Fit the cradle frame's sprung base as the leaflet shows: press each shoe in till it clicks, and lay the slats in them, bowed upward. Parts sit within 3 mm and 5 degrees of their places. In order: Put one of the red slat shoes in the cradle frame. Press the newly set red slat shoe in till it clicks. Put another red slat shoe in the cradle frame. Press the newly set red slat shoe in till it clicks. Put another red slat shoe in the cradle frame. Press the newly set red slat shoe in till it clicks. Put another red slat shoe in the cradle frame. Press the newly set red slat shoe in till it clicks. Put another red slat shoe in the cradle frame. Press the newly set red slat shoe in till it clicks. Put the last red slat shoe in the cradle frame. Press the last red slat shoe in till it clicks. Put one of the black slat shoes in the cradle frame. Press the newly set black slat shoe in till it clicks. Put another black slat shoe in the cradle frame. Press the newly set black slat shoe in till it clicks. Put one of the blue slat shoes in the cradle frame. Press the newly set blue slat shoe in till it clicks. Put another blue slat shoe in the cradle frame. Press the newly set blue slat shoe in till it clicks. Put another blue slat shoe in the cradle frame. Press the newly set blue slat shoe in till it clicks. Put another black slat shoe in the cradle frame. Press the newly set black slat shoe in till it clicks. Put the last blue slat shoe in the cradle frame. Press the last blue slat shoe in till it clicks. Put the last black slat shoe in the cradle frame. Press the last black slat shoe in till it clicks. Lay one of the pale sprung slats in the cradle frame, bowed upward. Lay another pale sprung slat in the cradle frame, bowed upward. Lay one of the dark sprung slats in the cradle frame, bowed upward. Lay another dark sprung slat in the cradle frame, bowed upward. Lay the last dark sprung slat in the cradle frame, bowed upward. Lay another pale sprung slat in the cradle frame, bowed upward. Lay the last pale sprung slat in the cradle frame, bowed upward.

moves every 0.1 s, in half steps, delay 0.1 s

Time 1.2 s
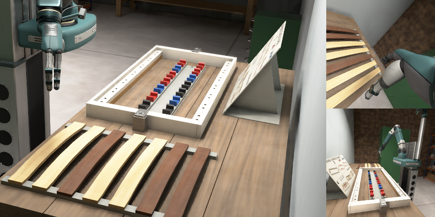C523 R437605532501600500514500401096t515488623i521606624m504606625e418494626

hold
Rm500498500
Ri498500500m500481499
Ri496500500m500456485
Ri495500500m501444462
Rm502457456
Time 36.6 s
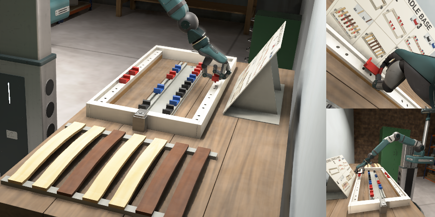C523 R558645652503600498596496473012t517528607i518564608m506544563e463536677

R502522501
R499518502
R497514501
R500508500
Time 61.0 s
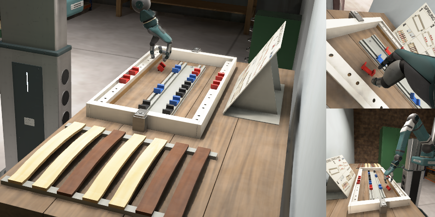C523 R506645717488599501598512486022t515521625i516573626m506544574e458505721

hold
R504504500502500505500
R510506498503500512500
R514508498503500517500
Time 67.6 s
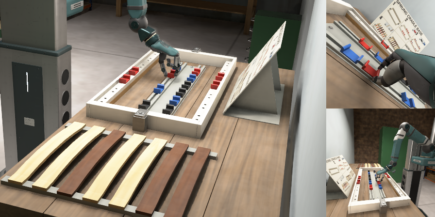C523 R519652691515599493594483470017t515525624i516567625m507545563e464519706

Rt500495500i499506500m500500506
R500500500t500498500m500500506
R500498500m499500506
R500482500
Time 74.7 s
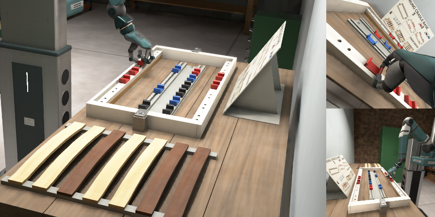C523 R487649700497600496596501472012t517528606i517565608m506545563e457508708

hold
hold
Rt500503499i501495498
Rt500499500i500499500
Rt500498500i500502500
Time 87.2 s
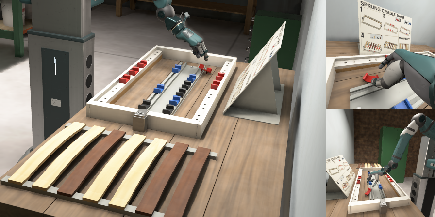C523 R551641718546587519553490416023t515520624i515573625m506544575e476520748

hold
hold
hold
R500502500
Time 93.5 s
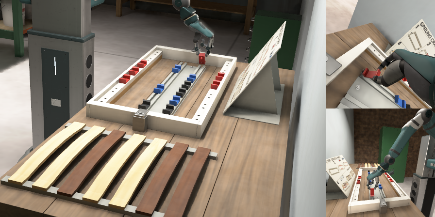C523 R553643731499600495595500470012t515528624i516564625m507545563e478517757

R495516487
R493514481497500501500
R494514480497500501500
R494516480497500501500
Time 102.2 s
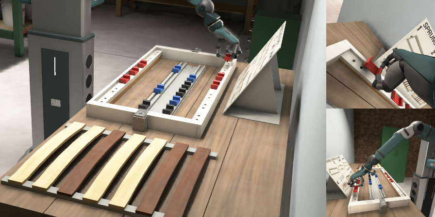C523 R577642714501599490596497473012t518528607i518564608m506545563e485535750

B463500500
B454500501
B445500501
B438500501
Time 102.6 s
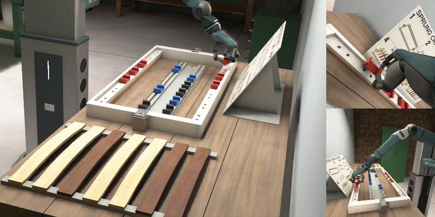C523 R572642697501599490596496473012t518528607i518564608m506545563e479535732

B433500501
B431500501
B429500501
B429500501
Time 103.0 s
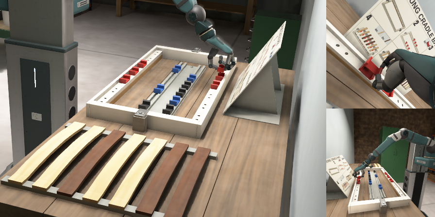C523 R564642670501599490596496473012t518528607i518564608m506545563e471535706

B431500501
B436500501
B442500500
B450500500
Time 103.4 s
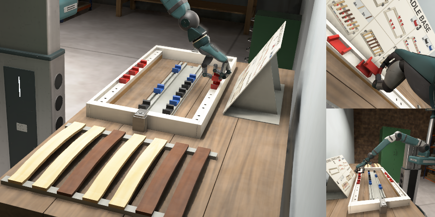C523 R556642645501599490596497473012t518528607i518564608m506545563e463535680

B459500500
B469500501
B479500500
hold
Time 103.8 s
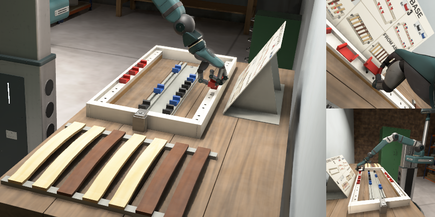C523 R552642632501600490596497473012t518528607i518564608m506545563e460535667

hold
hold
hold
hold
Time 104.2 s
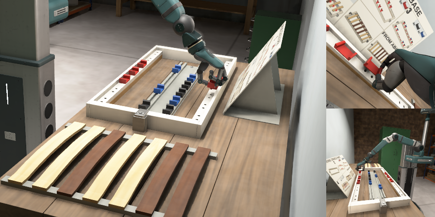C523 R552642631501599490596497473012t518528607i518564608m506545563e459535667

hold
hold
hold
hold
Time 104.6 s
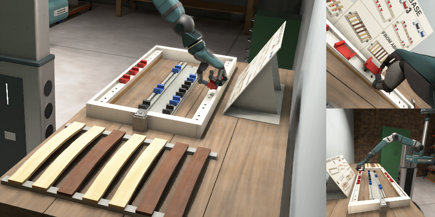C523 R552642631501599490596497473012t518528607i518564608m506545563e459535667

R498508495
R494518488500502500500
R494526484
R496524485500502500500
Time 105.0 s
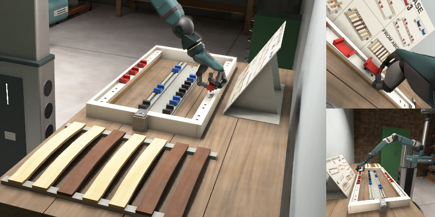C523 R551645629501599490596497472012t518528607i518564608m506545563e460537665

R495520491t499507496
R497514496
R498512499
R500512500
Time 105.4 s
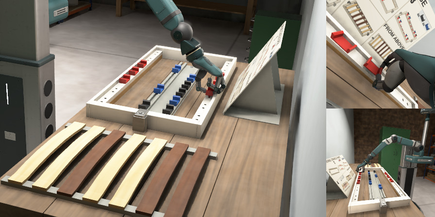C523 R551649628500599490596497472012t517528607i517564608m506545563e460540665

R500508500
hold
hold
Rt500503499i501496499
Rt500501500i500499500
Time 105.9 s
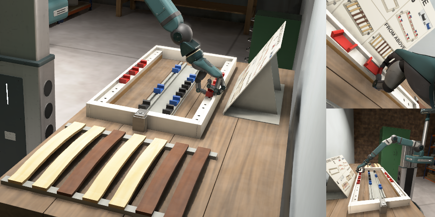C523 R551649628501599490596496472012t517528607i518564608m506545563e460540665

Rt500498500i500502500
Rt499495501i499505500
Rt499492500i499508500m500499503
Ri499509500m500500506
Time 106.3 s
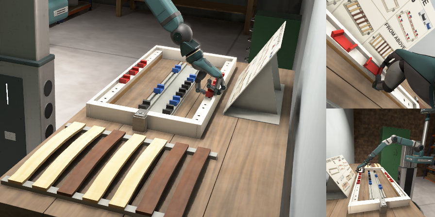C523 R551650628501599490596496472016t516525608i517566607m506545563e460540665

Rt500498499i499508501m500500506
Rm500500506
R501494498m500499505
R504480500502502501500m500499505
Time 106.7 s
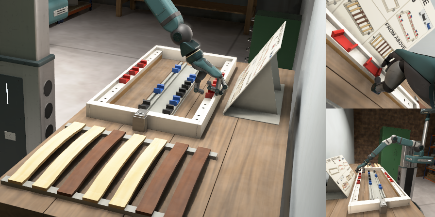C523 R551649628501599490596496472023t516521607i517574607m506544570e460540665

R514476504504504500500i500500501
R523484511511510501500i500497500
R531500515513512500500
R531510515513512500500
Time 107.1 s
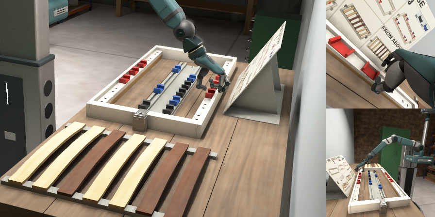C523 R554646630500600495594498467023t516521607i516574608m506543574e461542666

R523518511509508500500
R511528505
R502534501
R500532500
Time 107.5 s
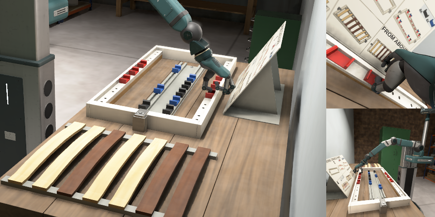C523 R558651632499600500593500463022t516521607i517572608m506543574e463549666

R500526500
R499532502t501501501
R499536502t501502501
hold
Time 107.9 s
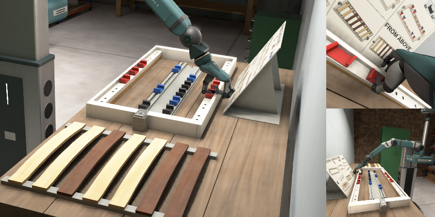C523 R558653632500600500593500463022t516521605i517572608m506543574e463551666

Rt501501502
hold
hold
R502518501t501500503
R501500503
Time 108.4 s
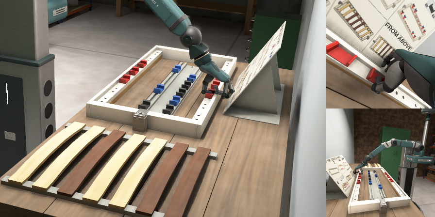C523 R558653632499600500593501463021t516522605i517572608m506543574e463551666

R491470509500500496500
R475448524499500493500
R453452544497498492500
R431484562497496492500t500500499
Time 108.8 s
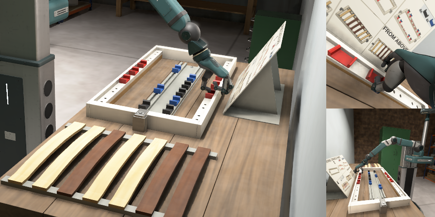C523 R555646635502600500593498463021t517522608i517572608m506543574e460537668

R424506572499496493500
R424510577499494493500
R433514577499492497500
R444520575500492500500
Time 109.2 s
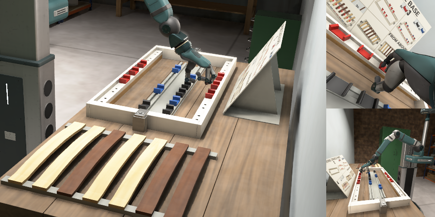C523 R539646649508600498594492467021t517522607i517572608m506543574e457524673

R460520561502492501500
R474514541
R487506523
R496502509
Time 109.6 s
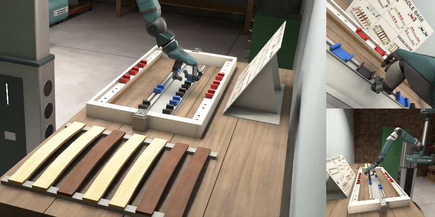C523 R532650660508600499595492471021t517522607i517572608m506543574e457522677

R501500503499498502500
hold
R500500500500500500500
hold
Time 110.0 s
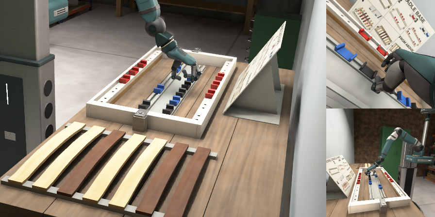C523 R532650660507600499596493472021t517522607i517572608m506543574e457522677

R500502500
R500514500
R500524500
R500530500
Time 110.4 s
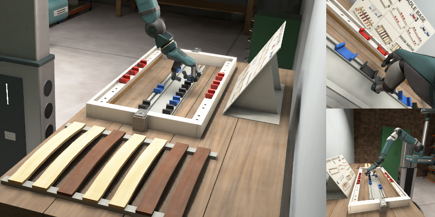C523 R532652660507600499596493471021t517522607i517572608m506543574e458524677

R500528500t500505500i500495500
R500520500
R500510500i500495500
Ri501495500
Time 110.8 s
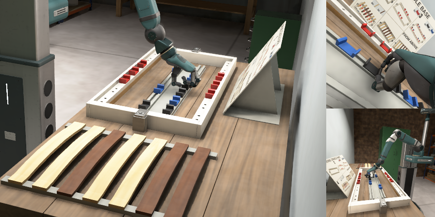C523 R532656660507600499596493471015t517526607i517568608m506543574e460528676

Ri501495500
Rt501502500i501495500
Rt500499499i500499499
Rt500502498i500497498m500500498
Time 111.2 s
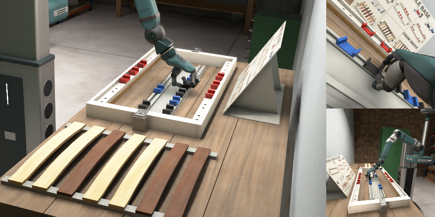C523 R532656660507600499596493471013t517526607i518564608m506543574e460528676

Rt500505497i501495496m500500497
R500498500t500506498m500500497
R500484500t500507498i501493498m500500497
R502466501m500500497
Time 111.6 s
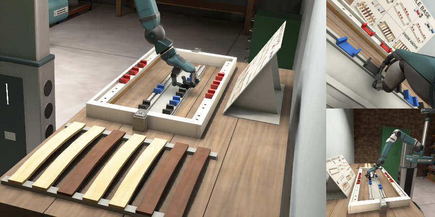C523 R532655660507600499596493471012t517528606i518564607m506543571e460527676

R511446501m500500497
R529436498502500501500t501506497m500500497
R561450498503500504500
R590472496503498504500m500500497
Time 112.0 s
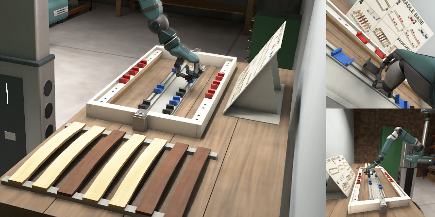C523 R538644660507600500596494471011t518528607i518564608m507544567e457521678

R602488495
R597494495502498501500t500506497m500500497
R574494498502500501500
R550496497502500501500
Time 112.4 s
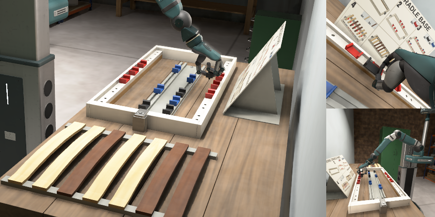C523 R557643659504600502596496472011t518528607i518564608m507544564e462532678

R525498499m500501499
R509498500
hold
hold
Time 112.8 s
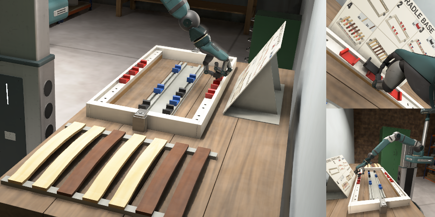C523 R560642659504600502596496472012t518528607i518564608m507544563e463534678

hold
B506500500
B518500500
B531500500
B543500500
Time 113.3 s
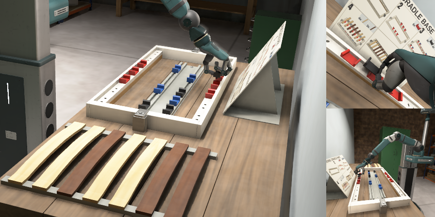C523 R561642663505600503596496472012t518528607i518564608m507544563e465534685

B552500499
B560500499
B565500499
B568500500
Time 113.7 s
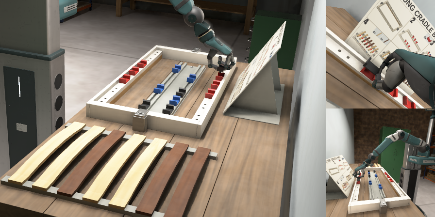C523 R568642684505600502596496472012t518528607i518564608m507544563e472534707

B567500500
R500500500 B564500500
B558500499
B549500499
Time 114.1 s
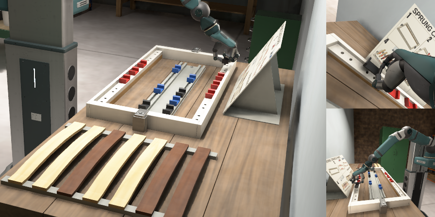C523 R575642710505600502596496472012t518528607i518564608m507544563e479534732

B539500500
B527500500
B514500500
hold
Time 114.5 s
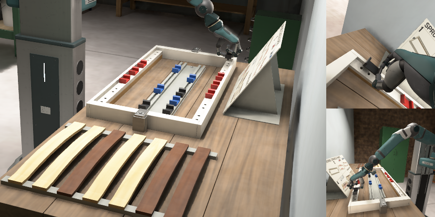C523 R580642724504600502596496472012t518528607i518564608m507544563e483534744

hold
hold
hold
hold
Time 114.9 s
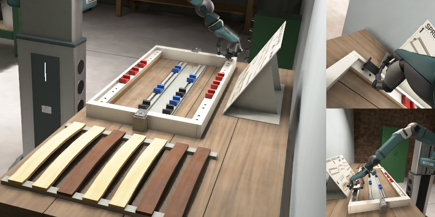C523 R580642724505600502596496472012t518528607i518564608m507544563e483534744

hold
hold
hold
R498514499
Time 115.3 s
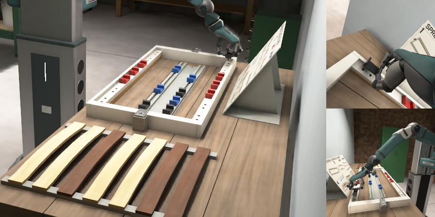C523 R580642724505600502596496472012t518528607i518564608m507544563e483534744

R498528499
R498532499
R500524500
R500518500
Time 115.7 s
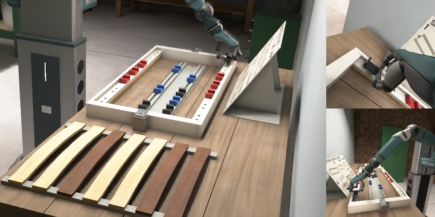C523 R579648724504600502596496472012t518528607i518564608m507544563e484538743

R500514500
R500508500
Rt499506497i502492496m500501499
hold
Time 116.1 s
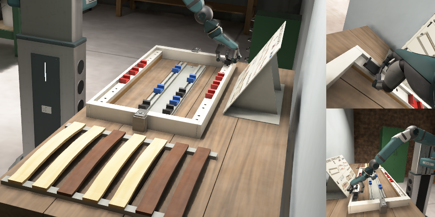C523 R580649724505600502596496472012t518528607i518564608m507545563e484540743

hold
Rt499503499i500496499
Rt501500500i499500500m500499501
Rt500498500i499502500
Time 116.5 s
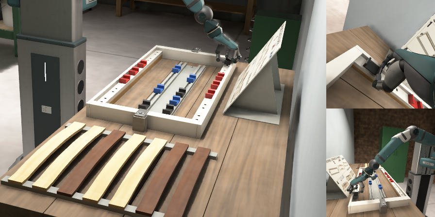C523 R580650724505600502596496472012t517528607i518565608m507545562e484540743

Rt500495500i500504500
R500502500t499493500i499508500m500499503
Rt499494500i499508500m500500506
Rt499498499i499507500m500500506
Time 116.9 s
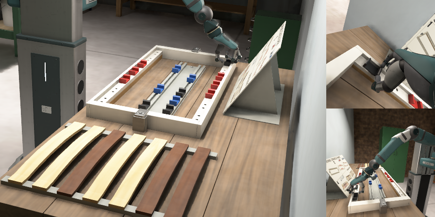C523 R579650724505600502596496472021t517521607i517571607m507544566e484540743

Ri499505500m500500506
R504492502i499503501m500500505
R507478503499498502500t500501500m500500504
R523476511498494504500i500499501
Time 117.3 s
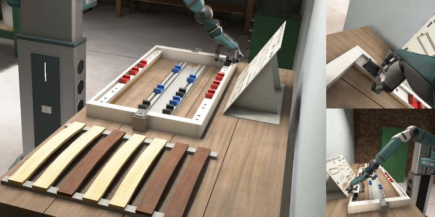C523 R580648725504600502596497472024t516521606i516575608m507544573e484539744

R543488522497488507500i500497500
R543510525497488507500m500500501
R526530515498492504500
R509536504i500499500
